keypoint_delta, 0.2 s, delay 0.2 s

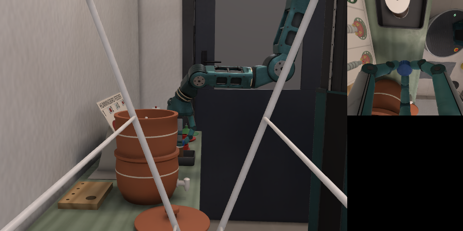R 21 298 1226, -1 100 1, 84 1 -54, 27, tips 0 -23 151, 18 10 151, -18 11 151. Base. Camera 418, 0 17 99, 100 1 0

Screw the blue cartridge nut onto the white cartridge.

R484408467511500486490500510t500513495i483491492m517491492 B500500500
